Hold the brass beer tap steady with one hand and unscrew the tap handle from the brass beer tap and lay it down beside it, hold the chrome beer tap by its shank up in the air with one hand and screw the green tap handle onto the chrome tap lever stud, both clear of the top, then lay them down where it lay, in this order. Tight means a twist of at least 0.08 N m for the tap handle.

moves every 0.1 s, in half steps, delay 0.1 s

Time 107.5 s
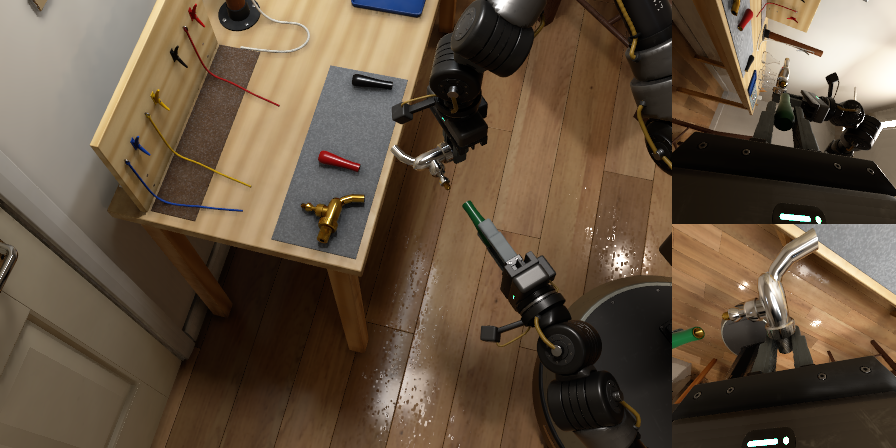C566 R528772400504600494456507590020e567682447 L535767365451501587494400497023e601804265

R509494495498490501500 L498500508
hold
hold
hold
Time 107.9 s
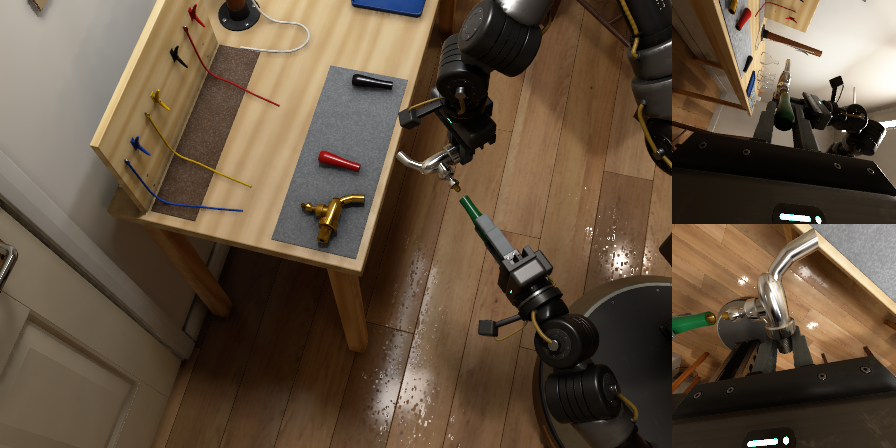C566 R529771399504600494450507586020e568681447 L535768367451500587494400496023e601804267

L501498502501500497500
L499498507502500495500
L498498513501500490500
L497500515501498488500
L496500514501498488500e486486503
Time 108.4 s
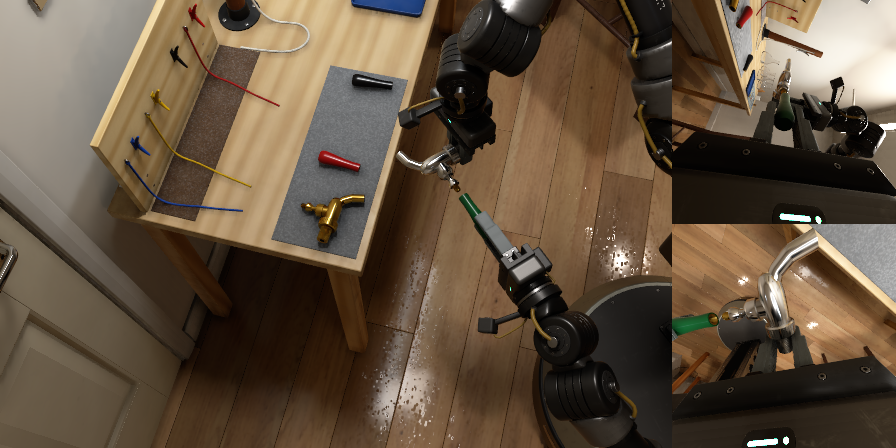C566 R529771399504600494450507587020e568681447 L534767368451501587491401496023e601804268

L495500512e486484494
L495500507e485482490
L498500505e491488491
L499498503504500503500
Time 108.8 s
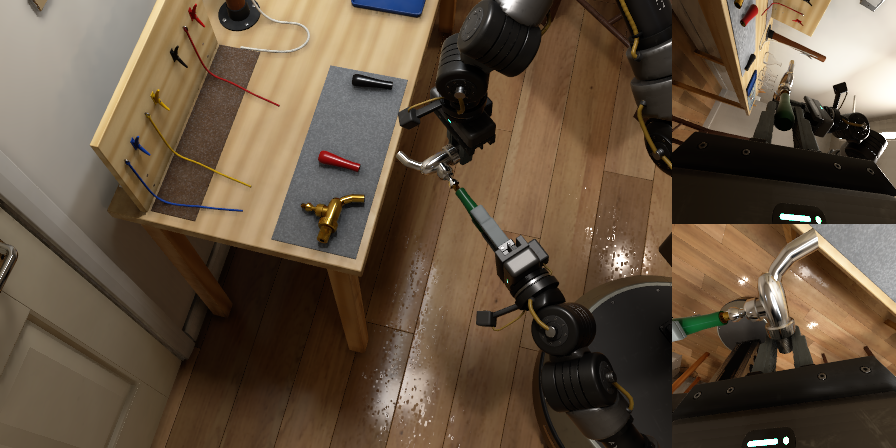C566 R529771399504600494450507587020e568681447 L533767371450503587486401495023e598801268

L499496503506500503500
hold
hold
L501496502
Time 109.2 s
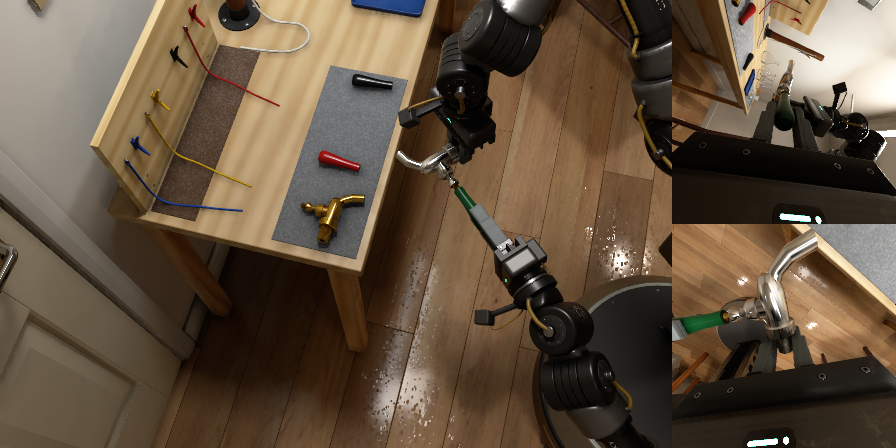C566 R529771399503600494450507587020e568681447 L533767371450501587486401494023e598801268

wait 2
L501496502491500521500
L501496502478500544500
L501496502460500574500
L501496502448502594500e477462462
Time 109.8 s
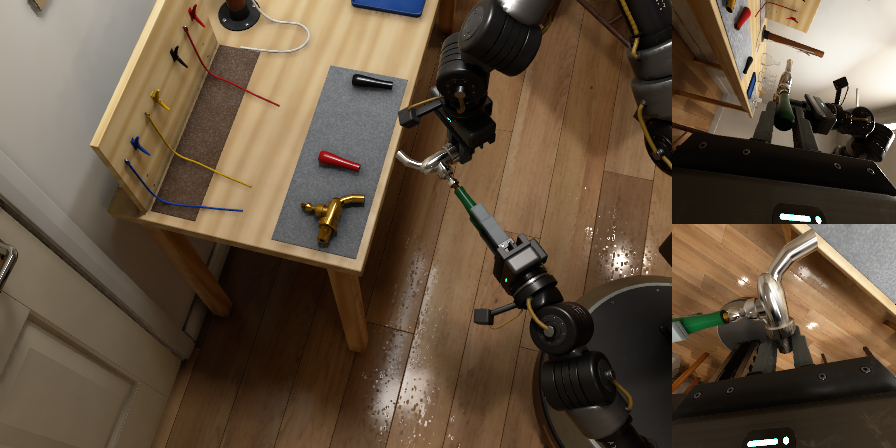C566 R529771399503600494450507587020e568681448 L533767371450501587499400501023e598800267

L501496502440502607500
L501498502439502610500e473448458
L502498504440500607500
L502498504438500608500
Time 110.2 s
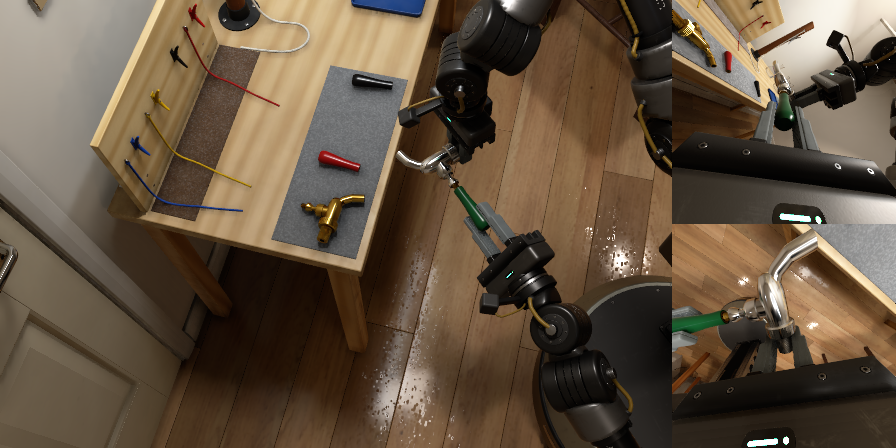C566 R529771399504600494451507587020e568681448 L533767371450500587559427534023e593792259

L502498504438500608500e473442471
L501498502438500608500
L501498502436500609500
L501498502437500607500e478438485
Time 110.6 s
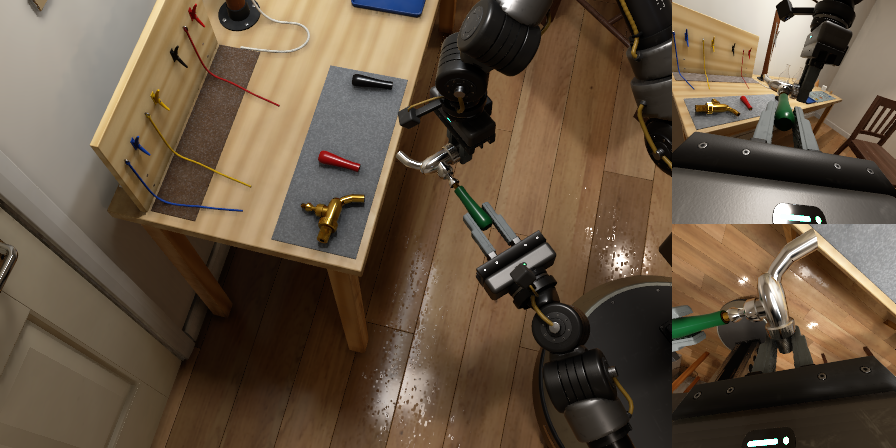C566 R529771399504600494450507586020e568681448 L533767371450500587587502550023e589782253

L501498502436500609500
L501498502438500608500e479434491
L499498503439498610500
L500498504439498610500e480432502
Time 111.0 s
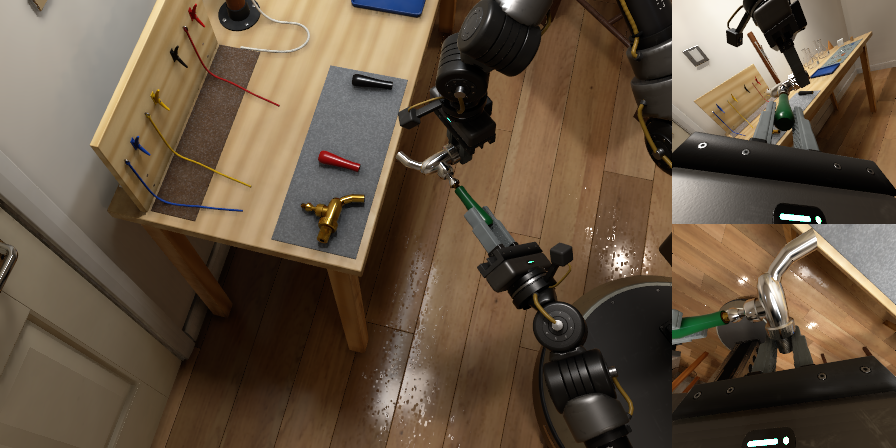C566 R529771399504600494450507586020e568681447 L533767371451500587558575532023e585770250

L502498504439498610500
L502498504437500611500
L502498504437500611500e485434515
L500498504438500608500
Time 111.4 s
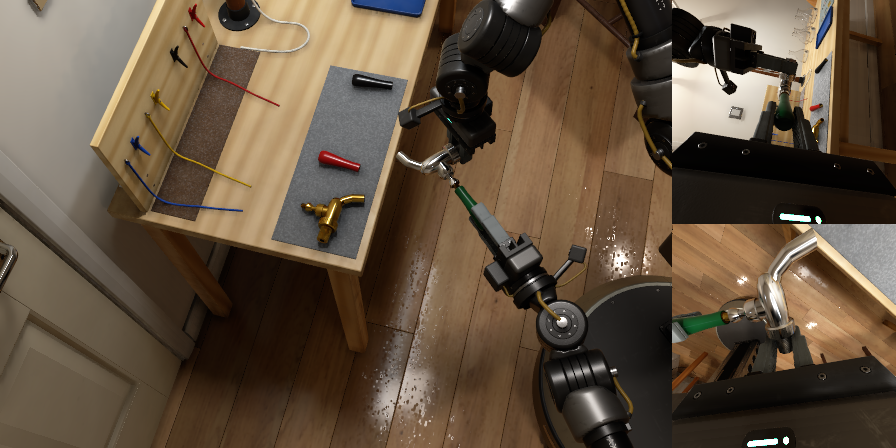C566 R529771399504600494450507586020e568681447 L533767371450500587490599494023e582757250

L502498504438500608500
L502498504440500607500e491438525
L501500502438500608500e494450522
L499500503438500608500e495470516
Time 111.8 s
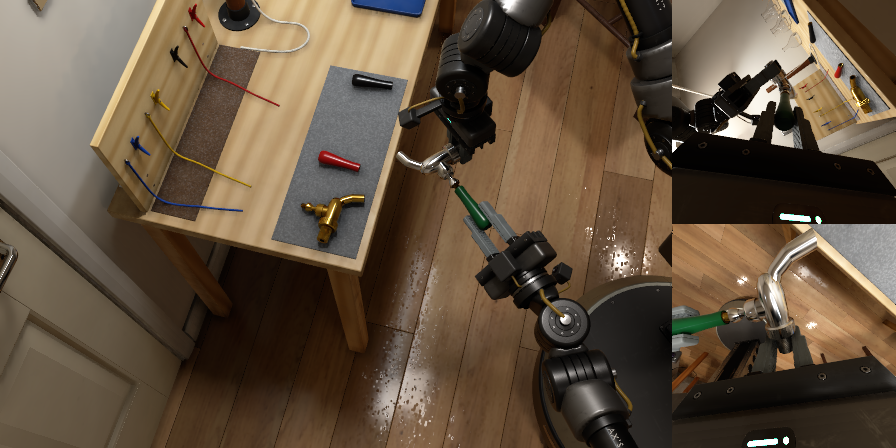C566 R529771399504600494450507586020e568681447 L533767371450500587435566463023e579745253

L499500503438500608500e496486509
Re501496502 L499498503439500610500e498496505
L501500502438500608500e498502501
L501500502440498607500e497498504
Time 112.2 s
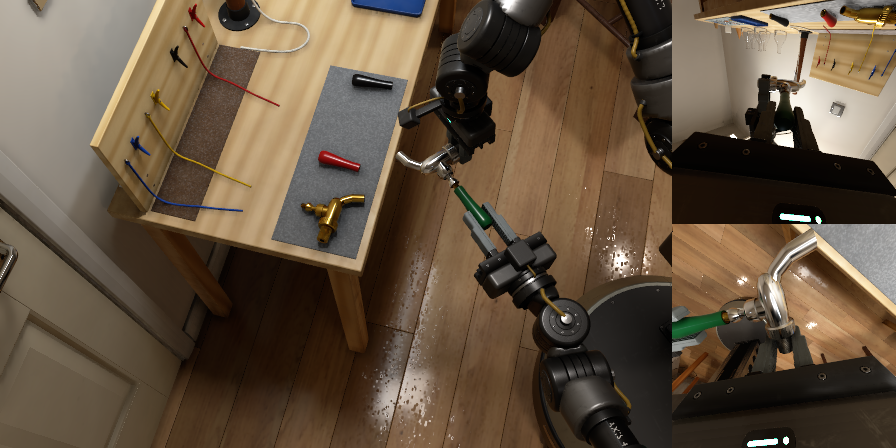C566 R529771399504600494450507586020e568681447 L533767371451500587415478452023e579740255

L502498499440498607500e497488504
L502498499440498607500
L502498499442500604500
L502500499446500597500e499432544
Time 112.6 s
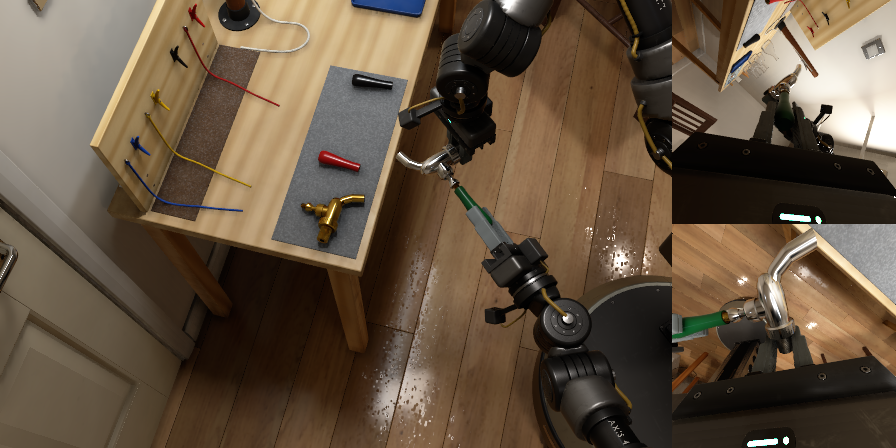C566 R529771399504600494450507586020e568681447 L533767371451501587456414475023e579738256

L502500499462500568500e501434547
L502498499
hold
hold
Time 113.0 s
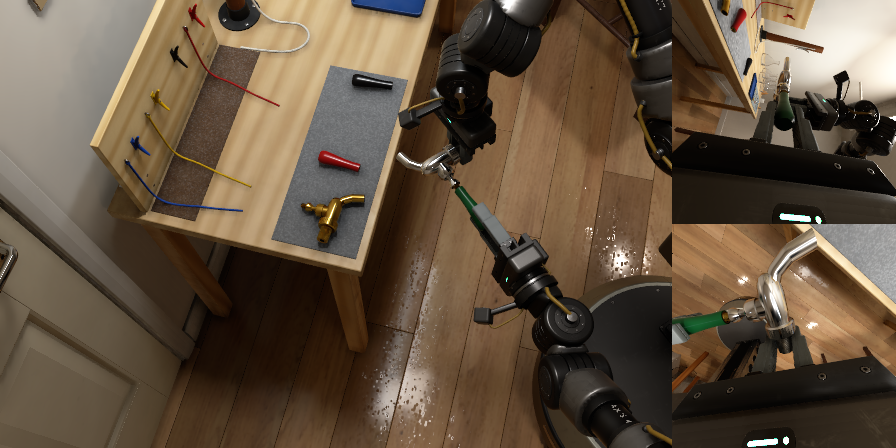C566 R529771399504600494450507586020e568681447 L533767371451500587501400501023e579727263

hold
L498500501502498499510
L496500502503498494500e499514494
L498498501516498471500
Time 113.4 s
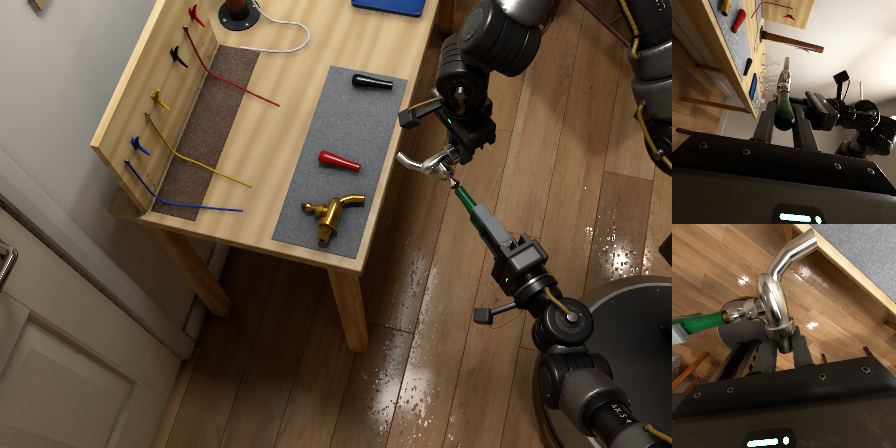C566 R529771399504600494450507586020e568681447 L533767371450500587501400501023e579727263

L500498500533500443500
L502500499548500417500
L502500499557500403500
L499500498561500394500
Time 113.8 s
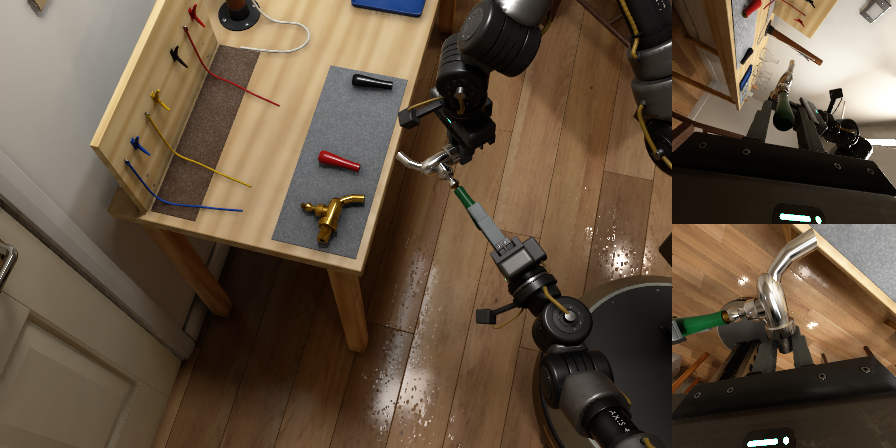C566 R529771399504600494451507587020e568681447 L533767372450500587469407483033e579734259

L502498499563500393500
L501500497561500394500e508558473
L502498499561500394500
L500500500562500392500
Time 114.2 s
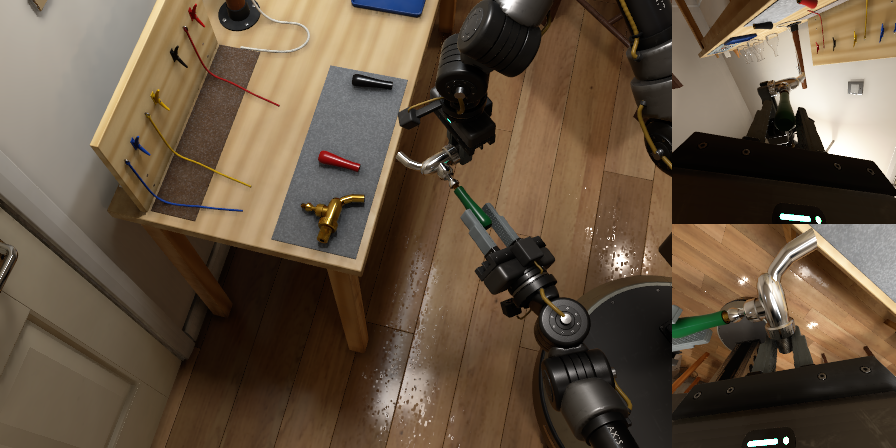C566 R529771399504600494451507587020e568681447 L533767371450500587420463454033e580746252

L500500500562500392500
L501500497562500392500e511560492
L502498499563500393500
L502498499563500393500
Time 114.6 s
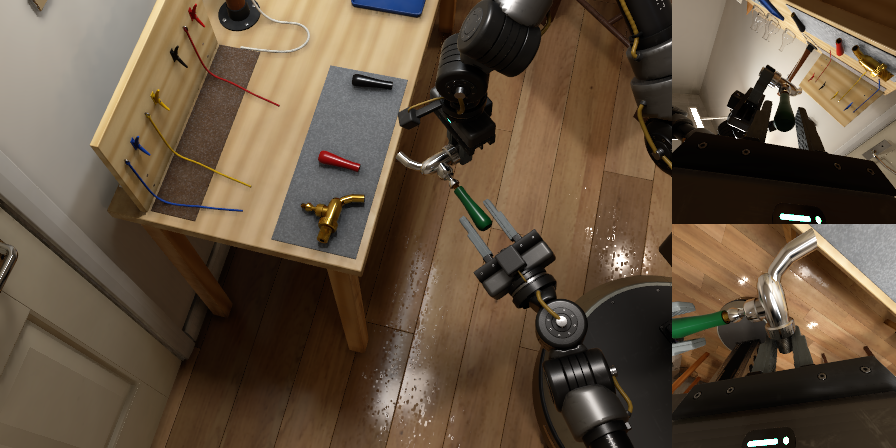C566 R529771399504600494451507587020e568681447 L533767371450500587422544455033e582759250

L500498500562500392500
L500500500560500393500e517558507
L500500500561500394500
L502500499561500394500
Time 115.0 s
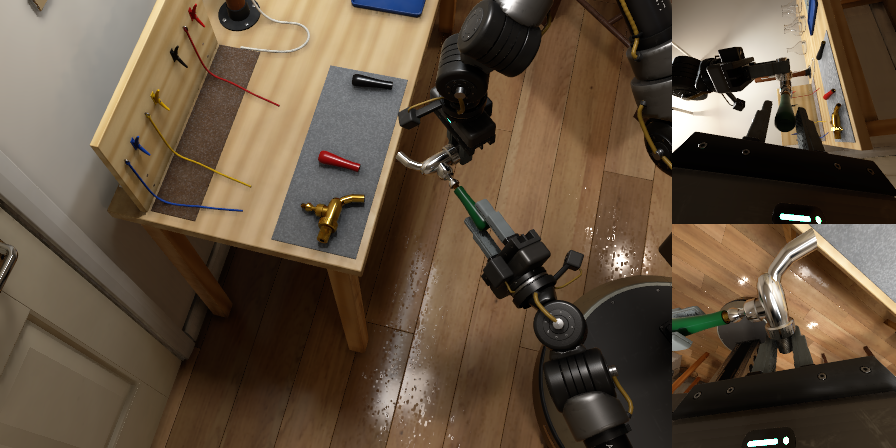C566 R529771399504600494451507587020e568681447 L533767372450500587477596486033e585771250

L502498499562500392500e517546514
L502498499561500394500
L500498500561500394500e518544520
L500500500561500394500
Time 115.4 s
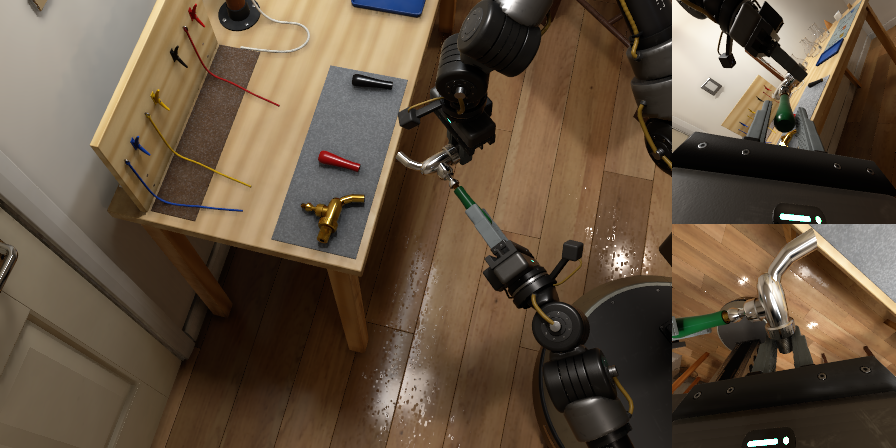C566 R529771399504600494451507587020e568681447 L533767371450500587546585526033e589781253

L500498500561500394500
L502500499561500394500
L502500499562500392500e523546535
L500500500562500392500
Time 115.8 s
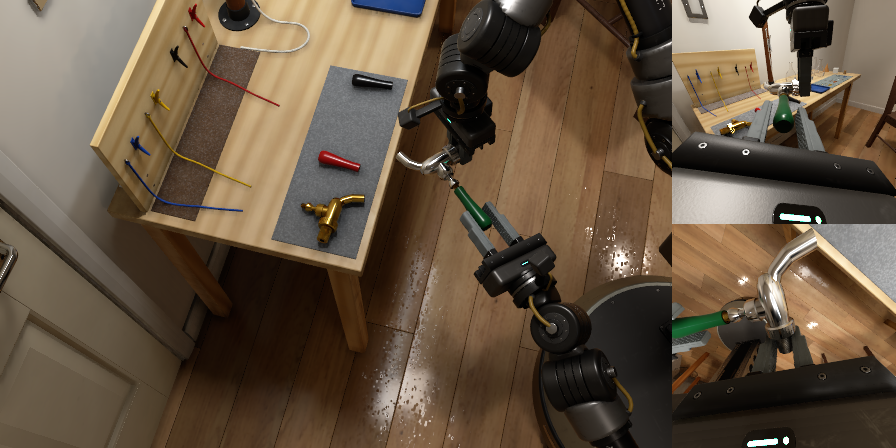C566 R529771399504600494450507587020e568681447 L533767372450500587585518549033e593792259

L500498500561500394500
L500500500561500394500
L502500499562500392500e517526532
L502500499562500392500e506506511
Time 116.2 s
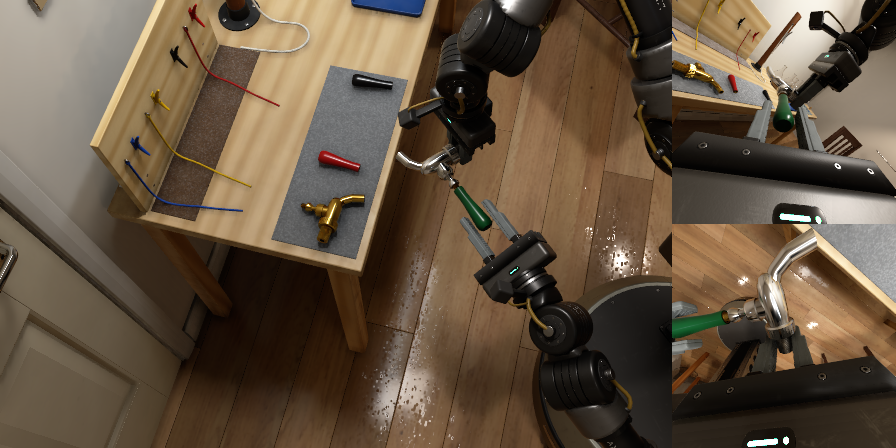C566 R529771399504600494450507587020e568681447 L533767371450500587569439540033e598801268

L500498500561500394500e498496496
L500498500556500406500e496494493
L500500500546500421466e500502500
L502498499528500451500
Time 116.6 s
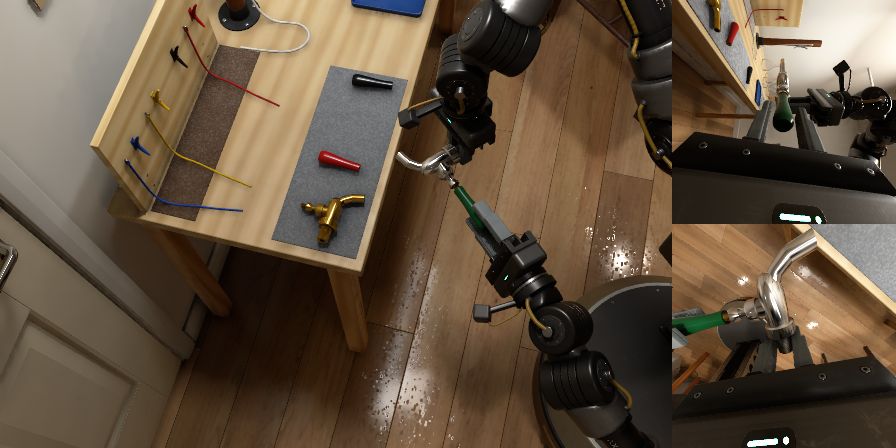C566 R529771399504600494451507587020e568681447 L533767372450500587510401506033e599801269

L502498499513500477500
hold
hold
hold
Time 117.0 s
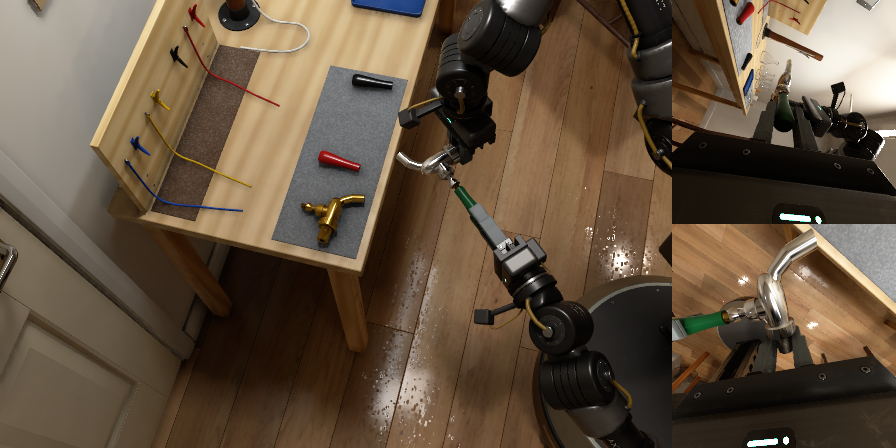C566 R529771399504600494450507586020e568681447 L533767371450501587487401493024e599802270

hold
L500498500484500529500
L500498500466500559500e484478470
L500498500450500588500
L503500501442500599500
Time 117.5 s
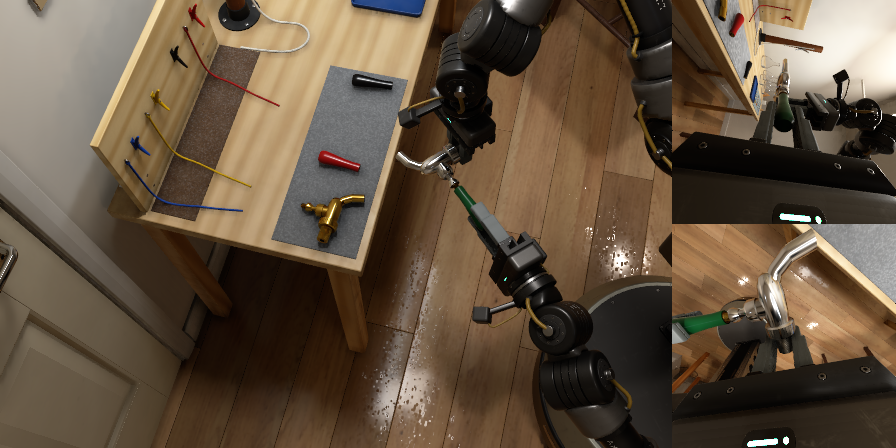C566 R529771399504600494450507586020e568681447 L533767372450501587512401507024e598800267

L503500501441500605500e475456457
L503500501439500606500
L500500500437500607500
L500498500437500607500
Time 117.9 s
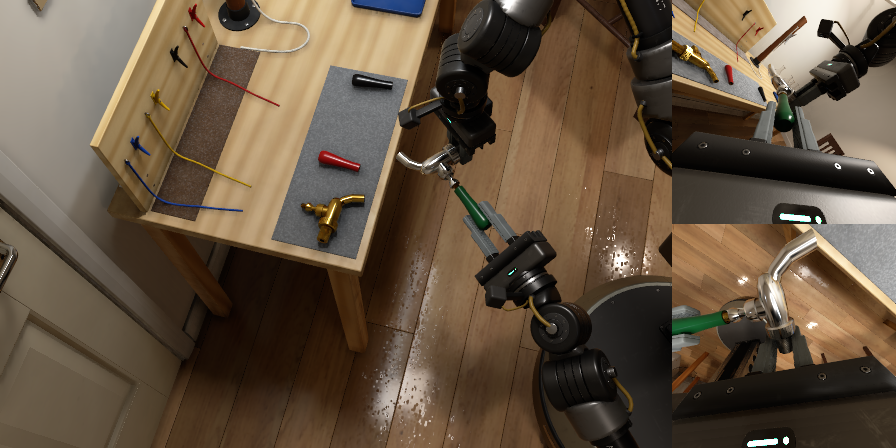C566 R529771399504600494450507586020e568681447 L533767372450500587571443541024e593792259

L500500500437500607500e475442470
L500500500437500607500
L500500500439498606500e477438478
L500500500438498608500
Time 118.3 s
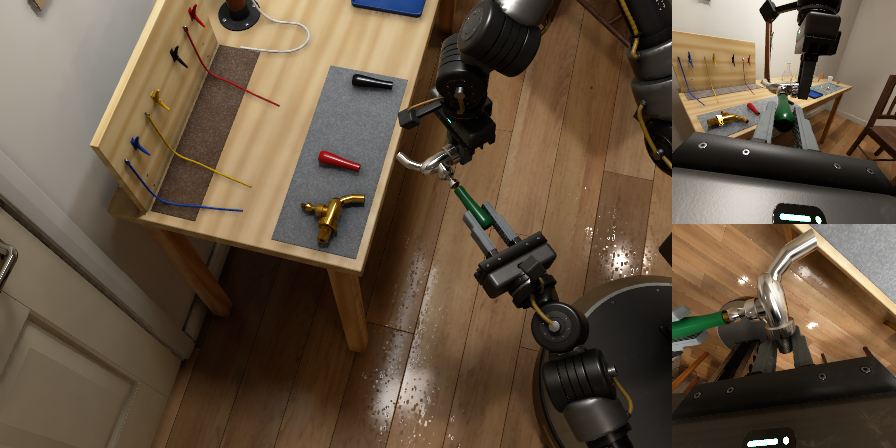C566 R529771399504600494450507586020e568681447 L533767372451500587585522548024e588781253

L500500500438498608500
L500498500439498606500e481438490
L500498500440498607500
L500498500440500607500e483436498
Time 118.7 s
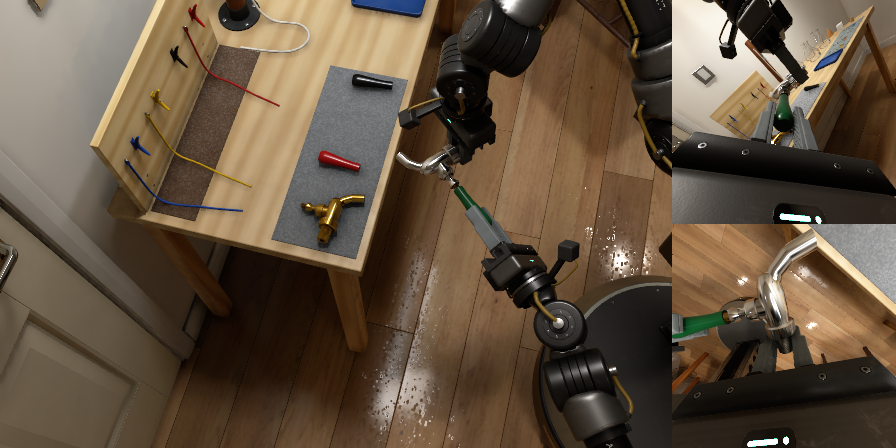C566 R529771399504600494450507586020e568681447 L533767372450501587543587524024e584769250

L500498500440500607500
L500498500440500607500e484430509
L500498500438500608500
L501498502438500608500
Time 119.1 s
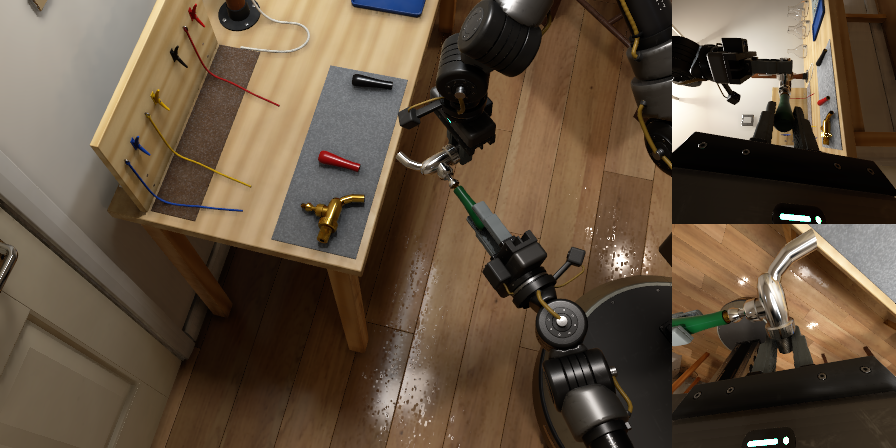C566 R529771399504600494451507587020e568681447 L533767372450500587473595484024e581757250

L501500502440500607500e492440518
L501500502440500607500
L500500500439500606500e494454519
L500498500437500607500e498470513
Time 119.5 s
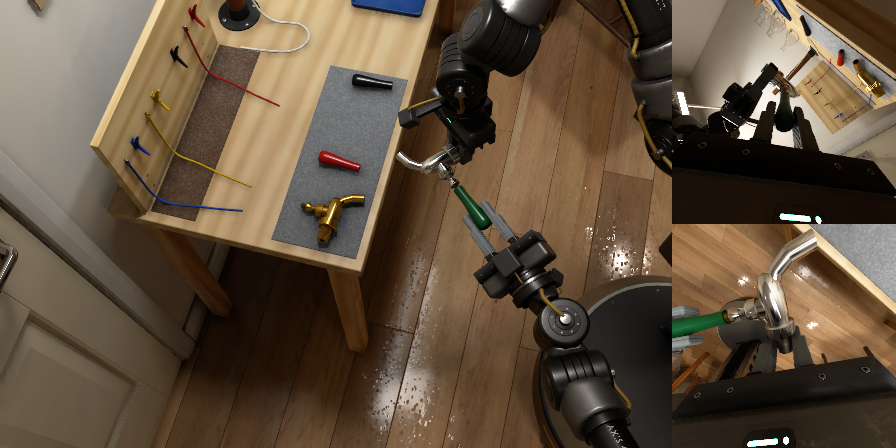C566 R529771399504600494450507586020e568681447 L533767372450500587421540455023e579744254

L500498500438500608500e498488505
L500500500438498608500e497496504
L500500500440498607500e499502503
L501498502438498608500
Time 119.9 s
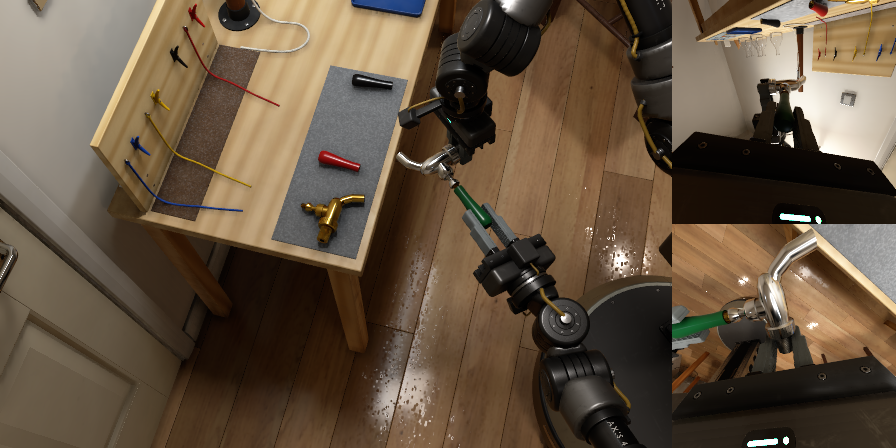C566 R529771399504600494450507586020e568681447 L533767372451500587421459455024e579740255

L501498502438498608500
L501498502440498607500
L501498502445500596500
L500498500453500582500e500454538
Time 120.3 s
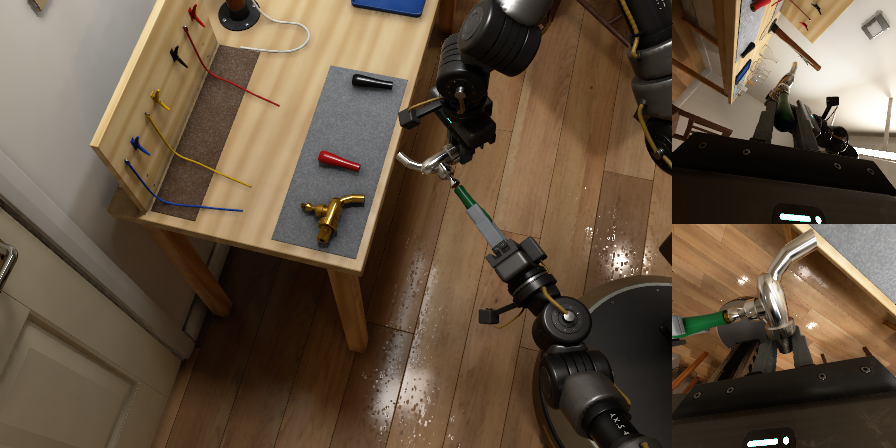C566 R529771399504600494450507586020e568681447 L533767372450500587472405484024e579734258

L500498500472500549500
L501500502489500522500
hold
hold
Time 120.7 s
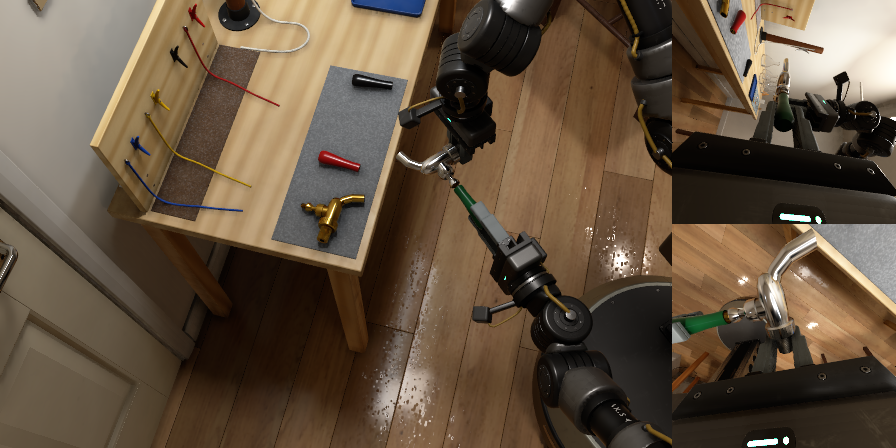C566 R529771399504600494450507586020e568681447 L533767372450500587502400501023e579728263

hold
L501498502501500497510
L501498502504500491500
L501500502518500470500e499532473
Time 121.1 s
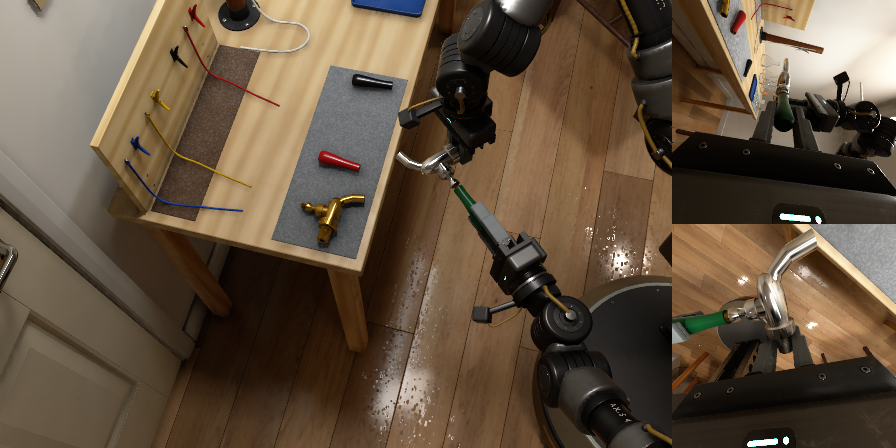C566 R529771399504600494450507586020e568681447 L533767372450501587501400501031e579728263

L502500499533498443500
L501500497547498418500
L502498499555500404500
L502500499561500394500
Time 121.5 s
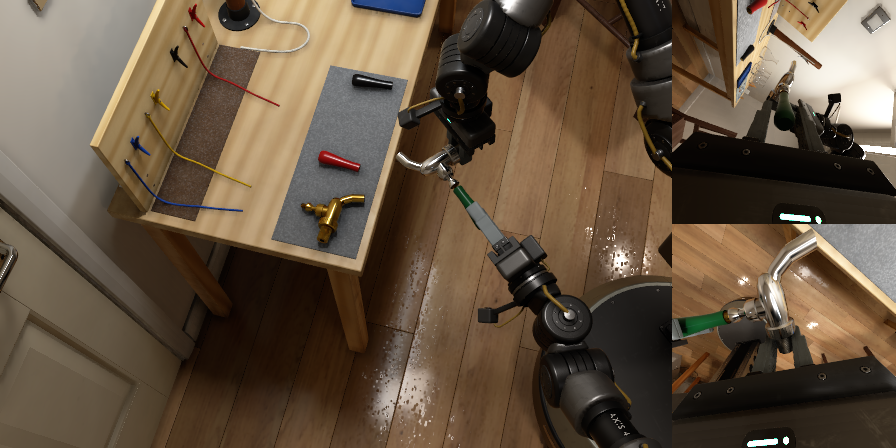C566 R529771399504600494451507587020e568681447 L533767372450501586461410478033e579735258

L502500499563500393500e505562475
L499498498562498392500
L499500498561498394500
L502500499563500393500
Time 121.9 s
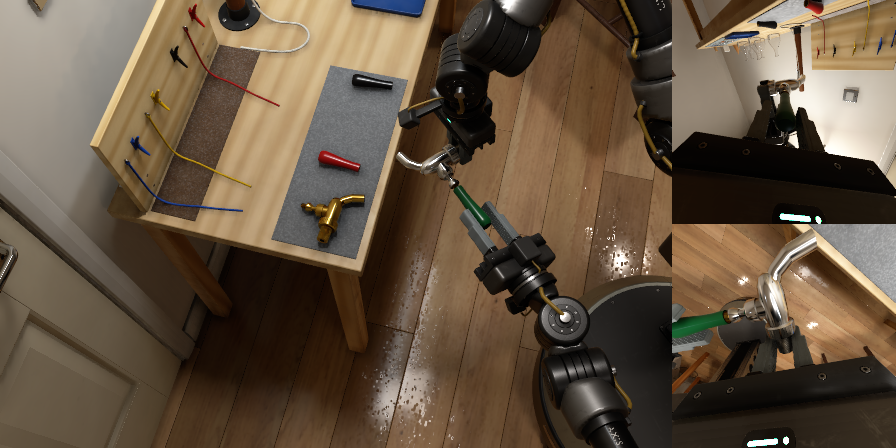C566 R529771399504600494451507587020e568681447 L532767372450501586417473452033e580747253

L502500499563500393500
L499498498562500392500e512558493
L502498499561500394500
L502498499561498394500
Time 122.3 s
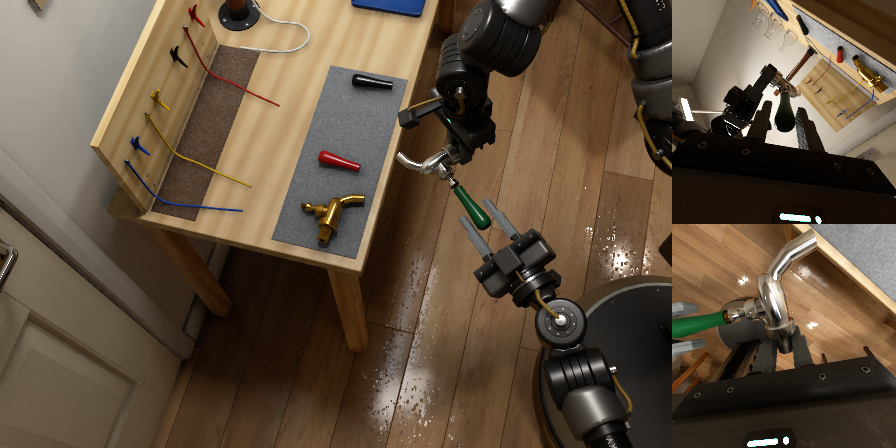C566 R529771399504600494451507587020e568681447 L533767372450501587422544455033e582761250

L502500499562498392500
L500498500562498392500e518560508
L500500500561500394500
L500500500563500393500e517548514
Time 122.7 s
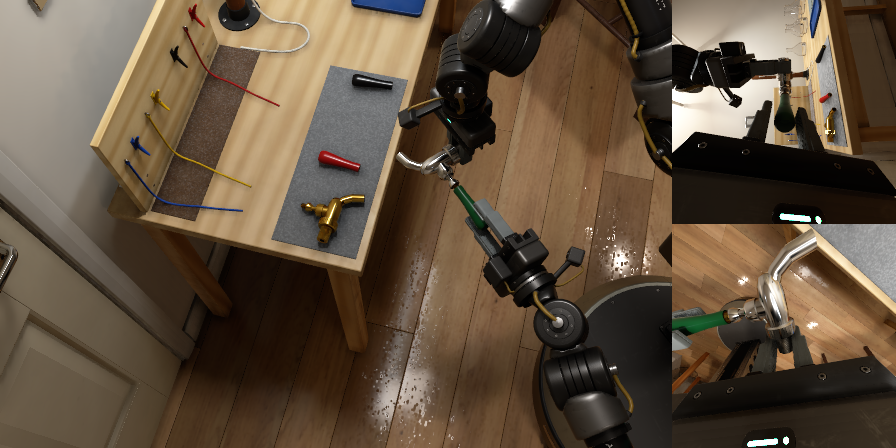C566 R529771399504600494451507587020e568681447 L533767372450501586485598490033e585773251

L502500499563500393500
L502498499561498394500e518546520
L502498499560500393500
L500498500561500394500
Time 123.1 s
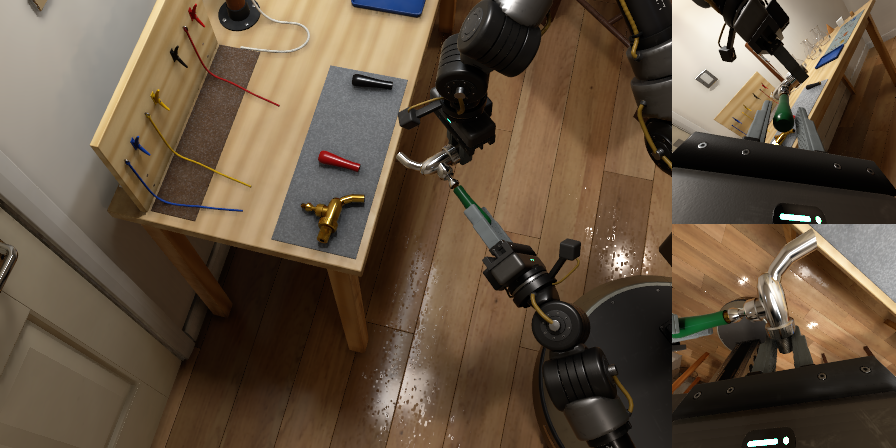C566 R529771399504600494451507587020e568681447 L533767372450501586553579530033e589783254

L500500500563500393500
L500500500563498393500e524550537
L500500500560498393500
L502498499561500394500
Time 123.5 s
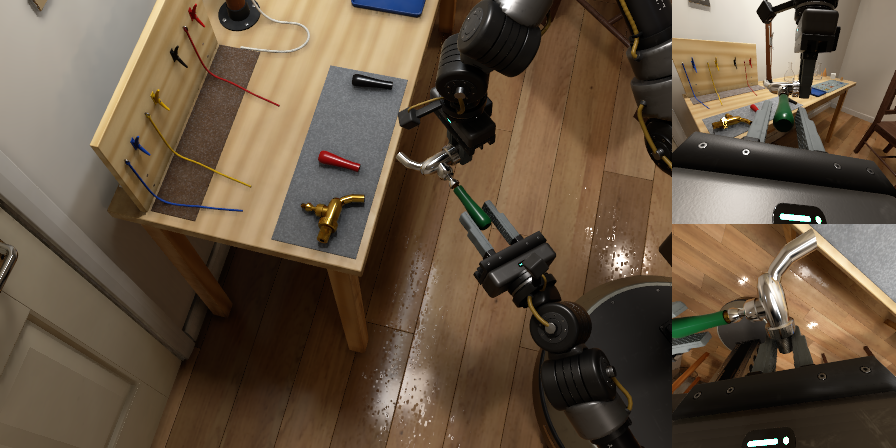C566 R529771399504600494451507587020e568681447 L533767372450501586586507550033e594794261

L502500499561500394500
L500500500561500394500e518526533
L500498500562498392500e507510517
L500498500562498392500e501500502
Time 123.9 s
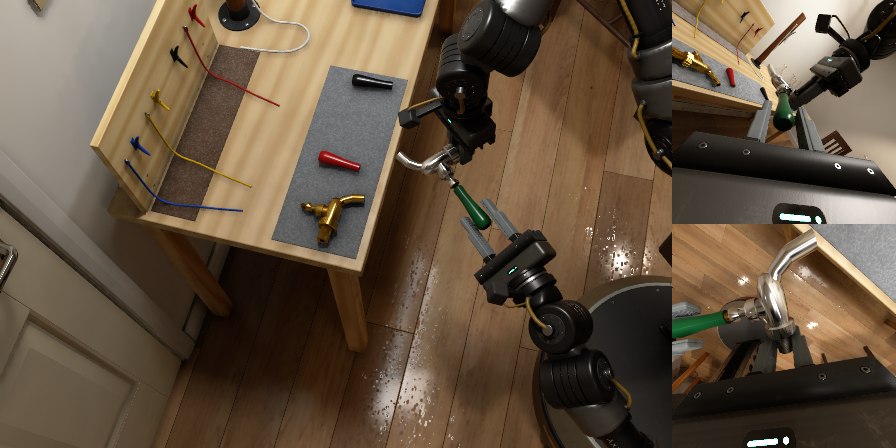C566 R529771399504600494450507587020e568681447 L533767372450501587563432537033e599801269

L503500501561500394500e498498496
L502500499556500406500e501502502
L502500499547500422466e499500498
L502498499528500451500
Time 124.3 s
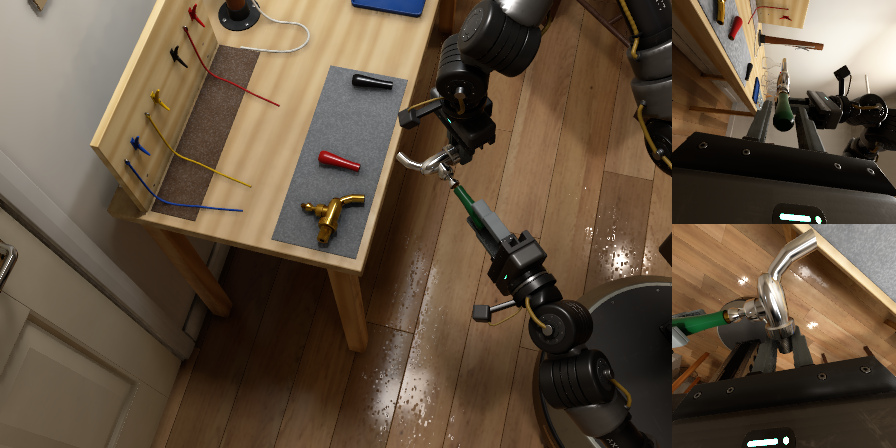C566 R529771399504600494450507587020e568681447 L533767372450501587509401506033e599801269

L500498500513500477500
hold
hold
hold
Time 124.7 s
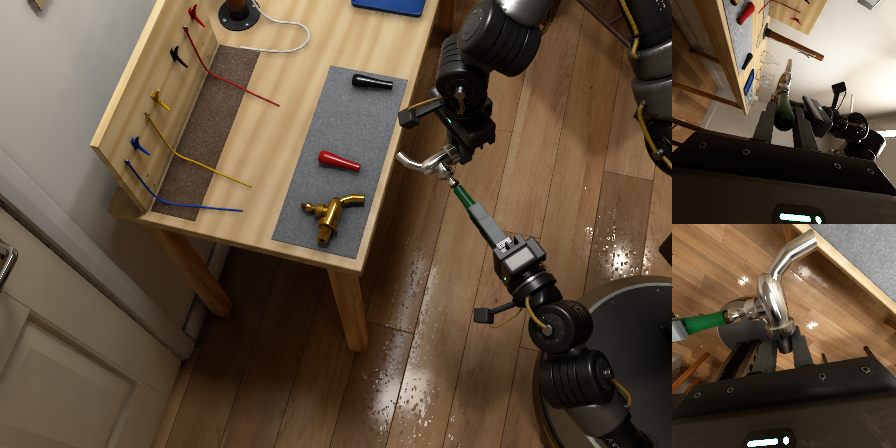C566 R529771399504600494451507587020e568681447 L533767372450501587487401493023e599801269

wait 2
L502500499484500529500e491486482
L500500500466500559500
L500498500451500586500
L500498500444500598500e474458460
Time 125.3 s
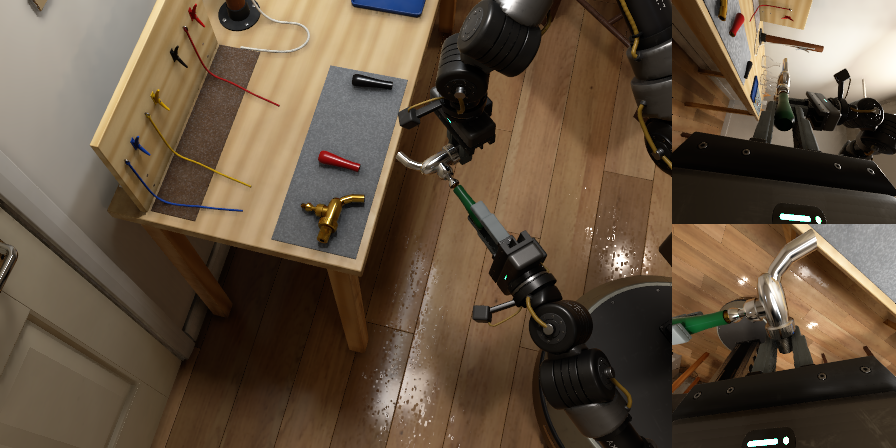C566 R529771399504600494451507587020e568681447 L533767372450501587511401507023e597799266

L501498502439500606500
L503498501438502608500
L502498499436502609500e474444464
L500498500437500607500
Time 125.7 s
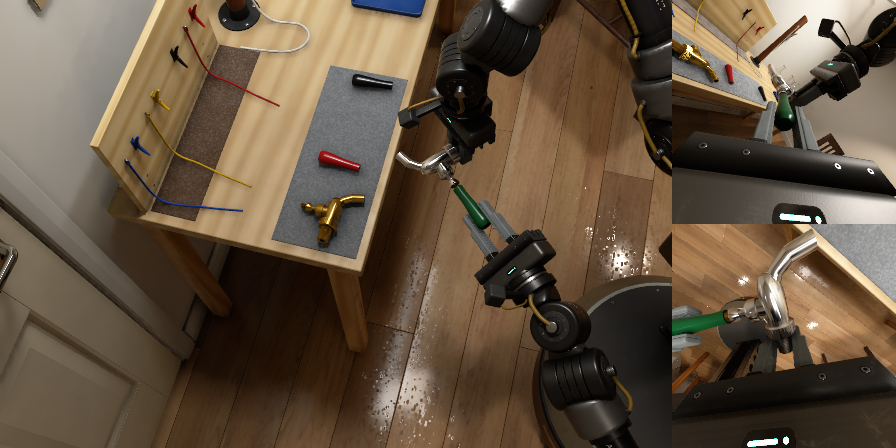C566 R529771399504600494450508586020e568681447 L533767372450500587571442541023e592791259

L500500500437500607500e474438473
L501500502437500607500
L500500500438500608500
L500500500438500608500e479440486
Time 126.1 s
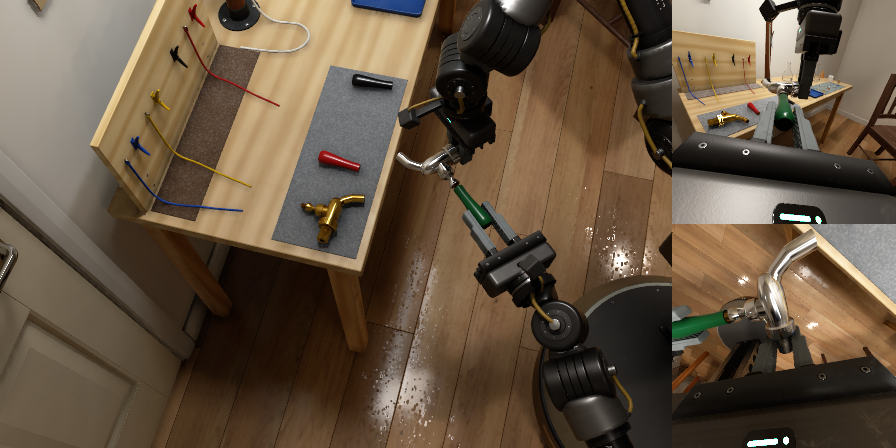C566 R529771399504600494450507586020e568681447 L533767372451501587585522548023e588779253

L500498500438498608500
L500498500439498606500e480434493
L501498502439500606500
L501498502438500608500e483434502
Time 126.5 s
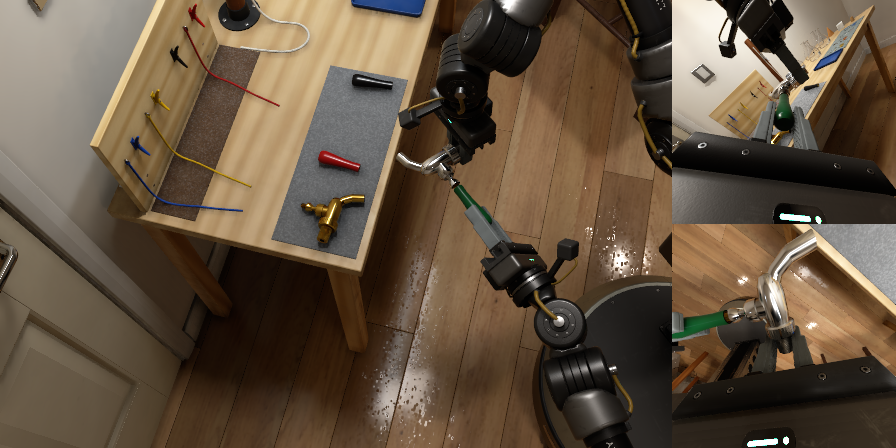C566 R529771399504600494450507586020e568681447 L533767372450501587543587524024e584767250

L501498502440500607500
L501498502440502607500e487436509
L501500502440502607500
L501500502440502607500e488434520
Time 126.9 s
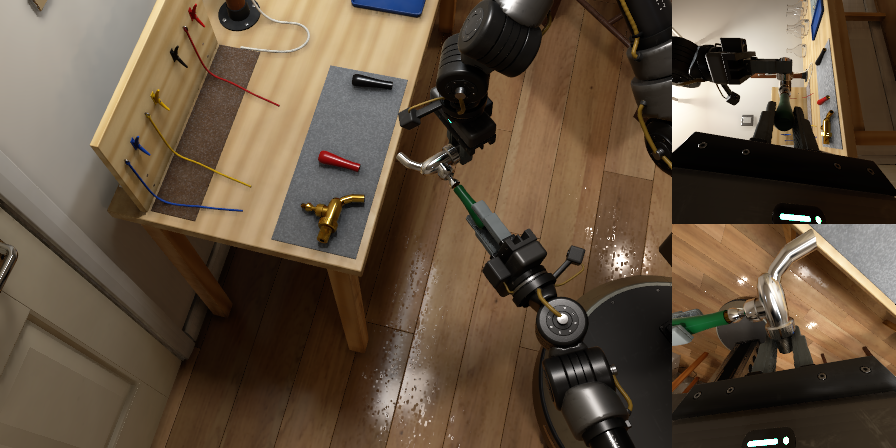C566 R529771399504600494450507586020e568681447 L532767372450501587473595483023e581755251

L501500502440500607500
L501498502437500607500
L501498502437500607500e496460518
Re501498502 L501500502439500606500e498484508
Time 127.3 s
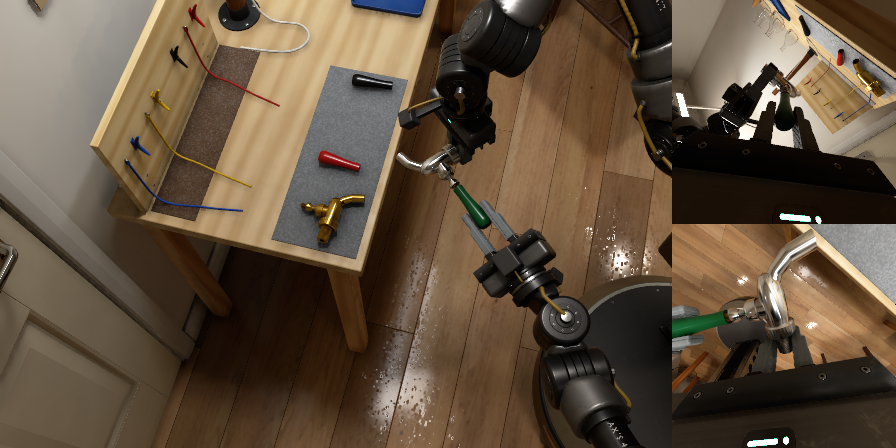C566 R529771399504600494450507586020e568681447 L533767372450501587421540454023e579742254

Re497504504 L501502502438500608500e500504500
L500502500438500608500e498504501
L500500500438500608500e499506498
L501498502439500606500e499496503
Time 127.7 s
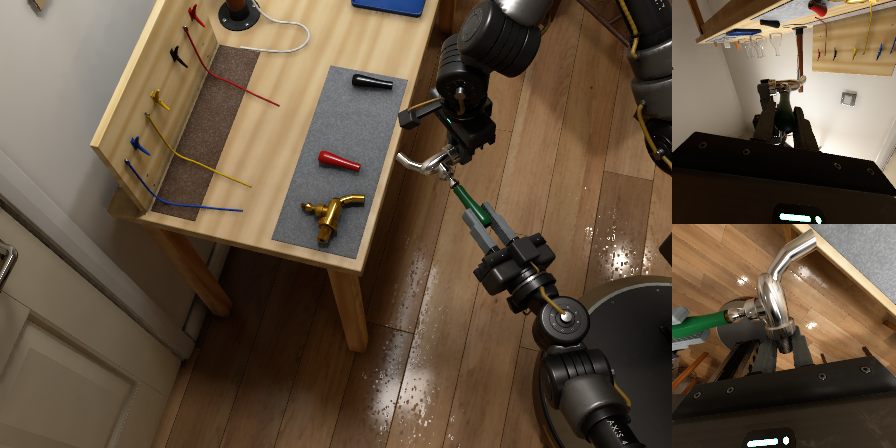C566 R529771399504600494450507586020e568681447 L533767372451501587421459455023e579740255

L501498502438500608500
L500496500442500607500
L500500500446500597500e498446535
L498498501453500582500e500440543
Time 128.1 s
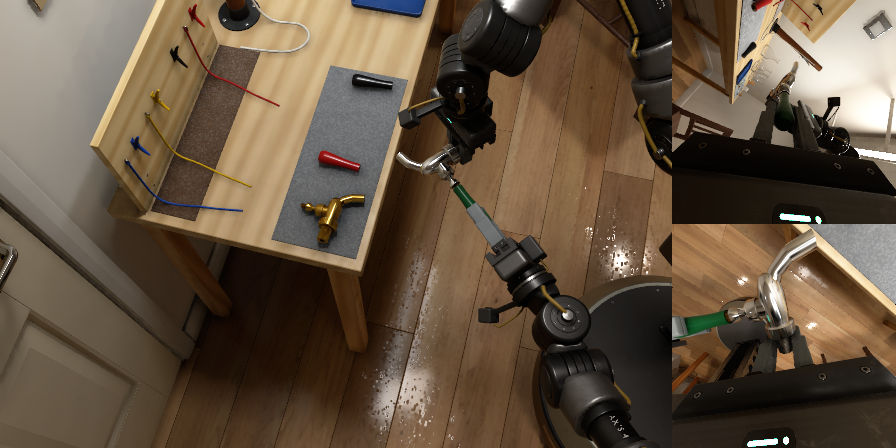C566 R529771399503600494450507586020e568681448 L533767372450501587472405485024e579736257

L500498500471500552500
hold
hold
hold
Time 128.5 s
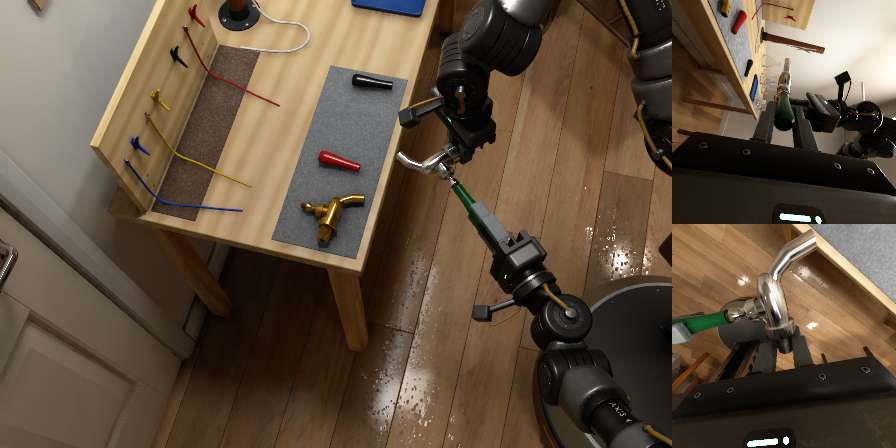C566 R529771399504600494450507587020e568682448 L533767372450501587501400502023e579728263

L500498500
hold
hold
L501498502
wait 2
L499496503502500499510
L499496503505500493500e499500503
